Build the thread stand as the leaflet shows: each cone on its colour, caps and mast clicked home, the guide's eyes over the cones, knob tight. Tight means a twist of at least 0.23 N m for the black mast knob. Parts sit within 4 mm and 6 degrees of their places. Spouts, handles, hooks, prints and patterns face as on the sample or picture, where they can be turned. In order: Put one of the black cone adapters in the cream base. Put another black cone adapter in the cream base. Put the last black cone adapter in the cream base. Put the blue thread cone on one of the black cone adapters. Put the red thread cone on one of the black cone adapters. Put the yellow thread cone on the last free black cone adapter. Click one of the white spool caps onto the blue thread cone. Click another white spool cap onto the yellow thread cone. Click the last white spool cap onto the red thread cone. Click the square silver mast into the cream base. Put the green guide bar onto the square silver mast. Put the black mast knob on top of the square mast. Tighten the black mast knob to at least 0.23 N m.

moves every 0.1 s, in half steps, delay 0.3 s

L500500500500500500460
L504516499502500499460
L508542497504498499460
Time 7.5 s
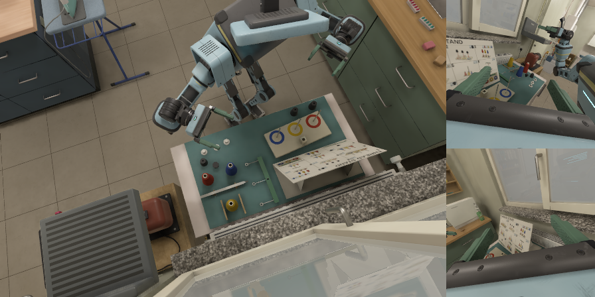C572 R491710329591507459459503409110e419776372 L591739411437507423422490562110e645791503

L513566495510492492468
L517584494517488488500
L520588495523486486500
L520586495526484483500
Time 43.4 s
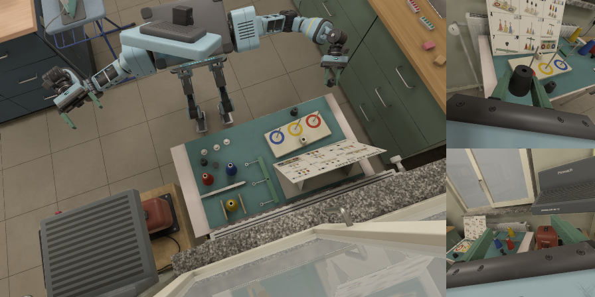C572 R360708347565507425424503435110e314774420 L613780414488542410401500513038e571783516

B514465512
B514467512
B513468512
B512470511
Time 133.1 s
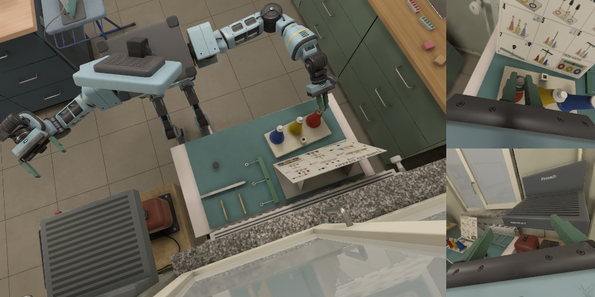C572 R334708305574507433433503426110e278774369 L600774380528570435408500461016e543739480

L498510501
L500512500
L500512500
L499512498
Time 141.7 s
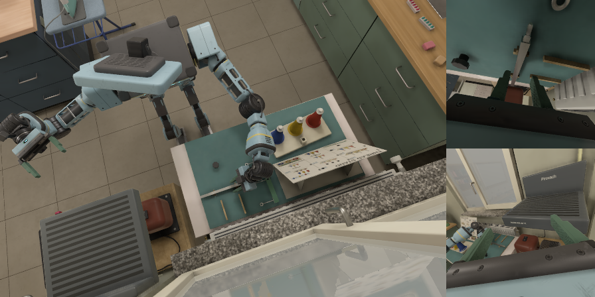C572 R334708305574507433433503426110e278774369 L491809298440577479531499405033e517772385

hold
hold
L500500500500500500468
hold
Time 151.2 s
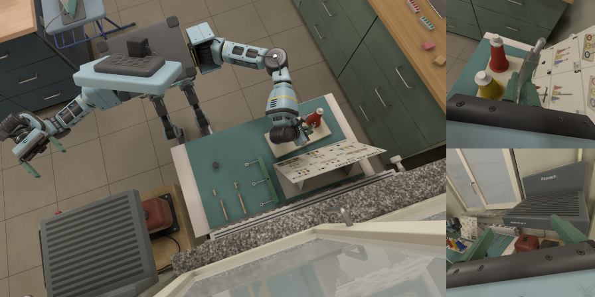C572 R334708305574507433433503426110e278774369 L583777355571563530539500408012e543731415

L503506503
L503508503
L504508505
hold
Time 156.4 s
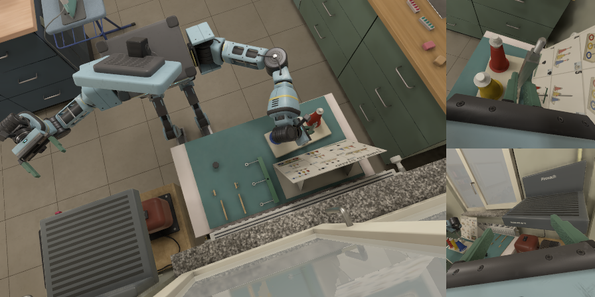C572 R334708305574507433433503426110e278774369 L584777355569565531539501408012e543732415

L502508495
L501506496
L501508496
L500508494
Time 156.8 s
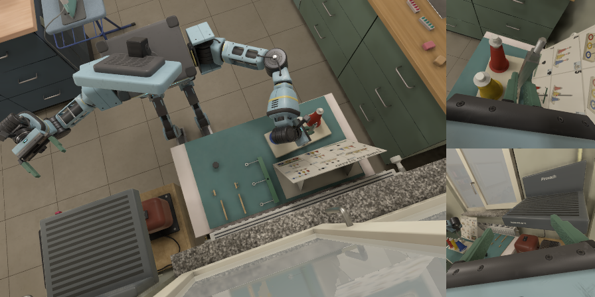C572 R334708305574507433433503426110e278774369 L584777355570565531540502408012e543732414

L498506494
L495506493
hold
L496508495
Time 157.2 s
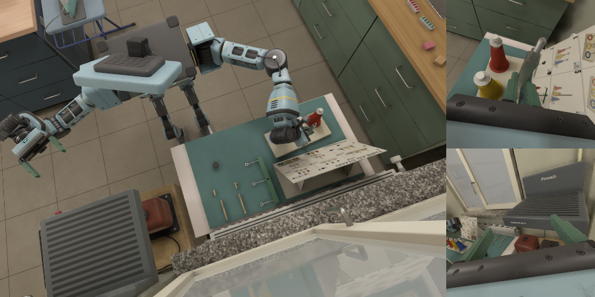C572 R334708305574507433433503426110e278774369 L583777355570564532540502408012e542732413

L494508496
L494506496
L499506496
L501508497
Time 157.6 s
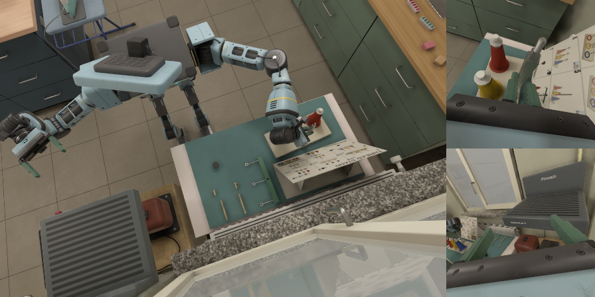C572 R334708305574507433433503426110e278774369 L583777355571563532540501408012e542732413

hold
L499506498
hold
hold
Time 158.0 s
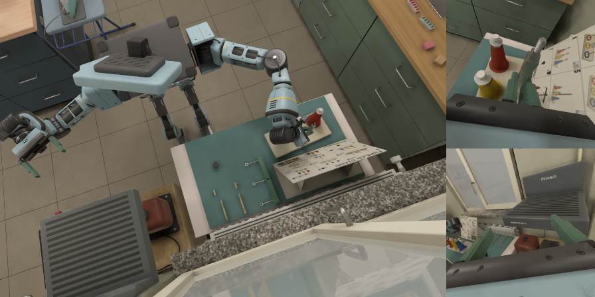C572 R334708305574507433433503426110e278774369 L583777355571563531540501408012e542732414

L495506498
L494508500
L494508500
L494506502
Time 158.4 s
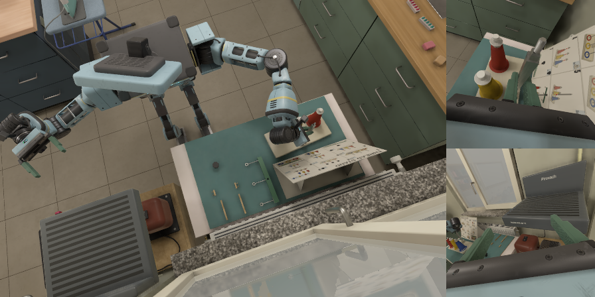C572 R334708305574507433433503426110e278774369 L583777355571563531540501408012e543732414

L494506502
L494508502
L494508502
L495508504
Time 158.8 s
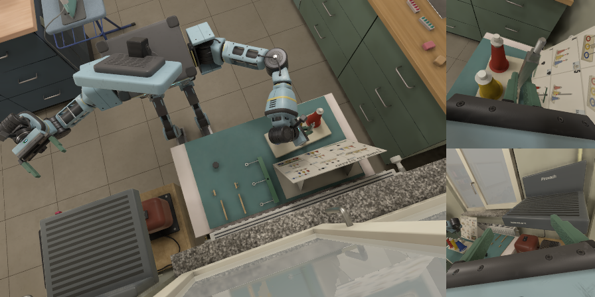C572 R334708305574507433433503426110e278774369 L582777355572562530539499408012e543732415

L498508505
hold
L499506503
L499508504
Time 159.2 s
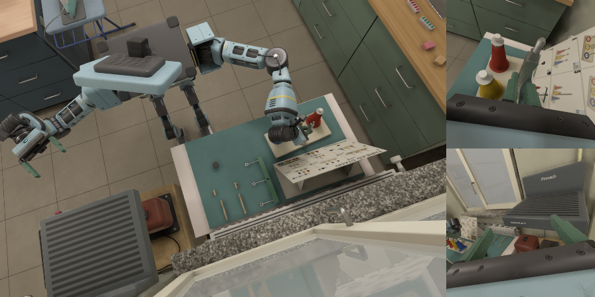C572 R334708305574507433433503426110e278774369 L582777356572563530539498408012e543732416

L502508506
L502508506
L502508506
L505508507
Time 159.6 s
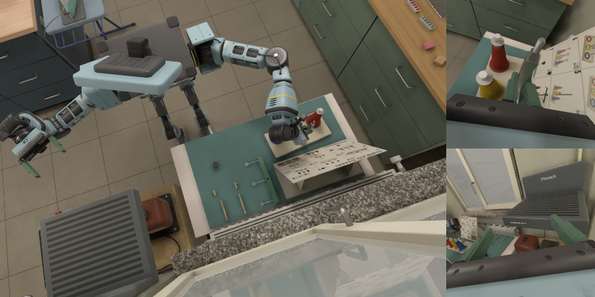C572 R334708305574507433433503426110e278774369 L582777356572563529539498408012e544732416

L506508506
L506508506
L506508506
L508508506
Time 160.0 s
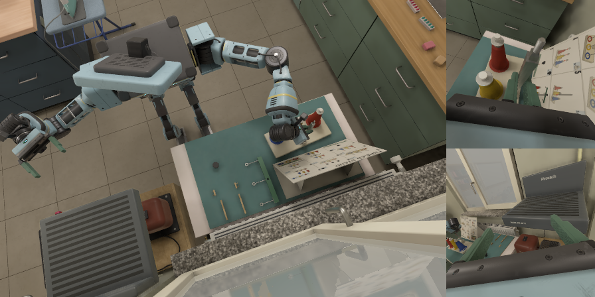C572 R334708305574507433433503426110e278774369 L583777356571565529539498408012e544732417

L508508506
L508508504
L510508503
L510508503
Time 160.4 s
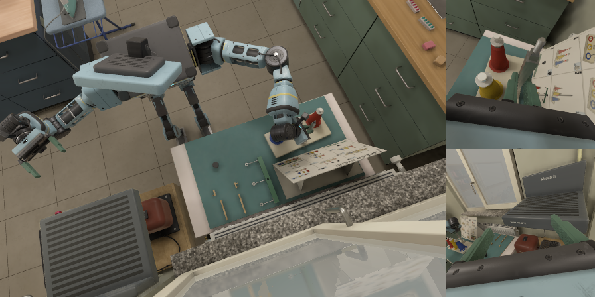C572 R334708305574507433433503426110e278774369 L583777356570565529539499408012e544732417

L510508503
L511508500
hold
L508508499
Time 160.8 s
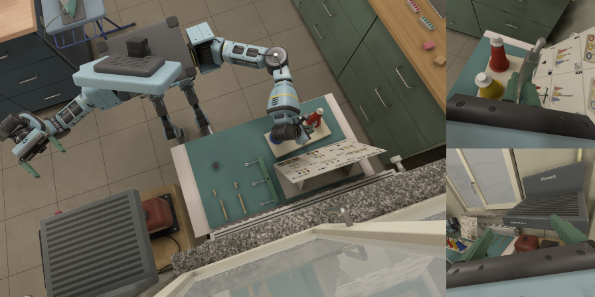C572 R334708305574507433433503426110e278774369 L584777356569566529539500408012e544732416

L508508499
L509506497
L508508497
L505506496
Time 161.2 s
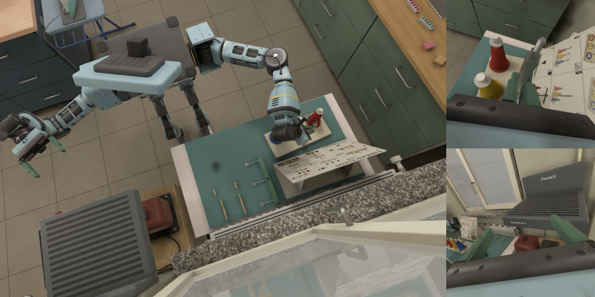C572 R334708305574507433433503426110e278774369 L584777356569566530539501408012e543732416

hold
L505508496
L502508495
L501506496
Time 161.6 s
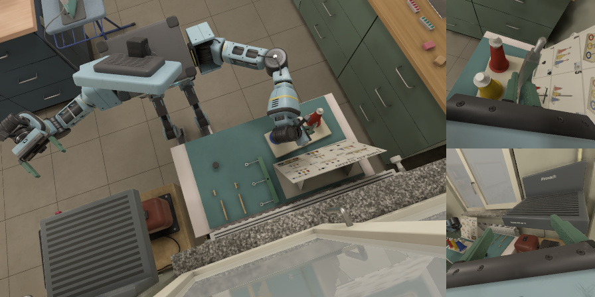C572 R334708305574507433433503426110e278774369 L584777355569565531539502408012e543732415

L501506496
L500508494
L500506494
L498506494
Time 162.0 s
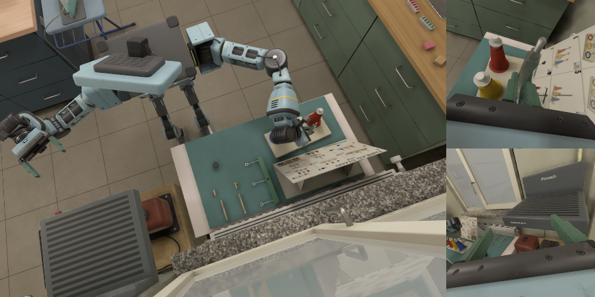C572 R334708305574507433433503426110e278774369 L584777355570564531540502408012e543732414

L495506493
hold
L496508495
L494506496
